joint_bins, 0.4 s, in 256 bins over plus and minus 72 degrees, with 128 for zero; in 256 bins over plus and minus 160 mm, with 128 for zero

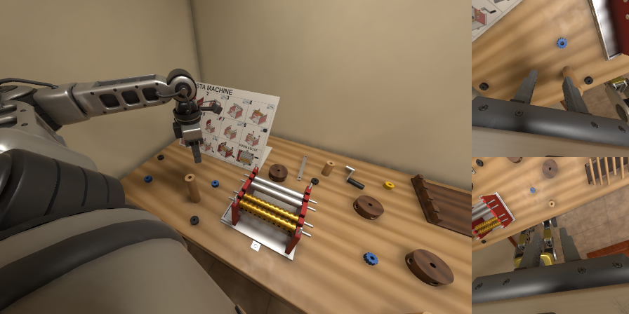R joints 143 46 -105 98 -51 109 -126, 359 -217 1266, 0 0 -100, 0 -100 0, 31. L joints 119 93 -117 122 -90 92 -2, 317 394 993, 0 0 -100, -52 -85 0, 44. Torso joints 443. Base. Head 40 42. Camera 104 53 1322, 57 48 -67, 64 -77 0

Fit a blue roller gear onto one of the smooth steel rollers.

128 128 128 128 128 128 128 72 128 128 128 128 128 128 129 102 128 128 128 122 128 128
